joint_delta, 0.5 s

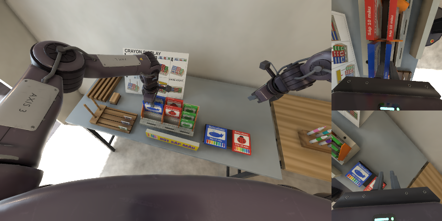R joints 100 80 -105 107 -64 -10 80, 511 -399 290, 39 0 -92, 52 -82 22, 18. L joints 90 7 -124 61 -60 15 43, 569 70 149, 0 0 -100, -96 27 0, 12. Torso joints 876. Base. Head 0 57. Camera 127 -3 773, 54 0 -84, 0 -100 0

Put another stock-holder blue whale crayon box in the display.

R500499500499500500500500 L497499499497502499498510 B500500500
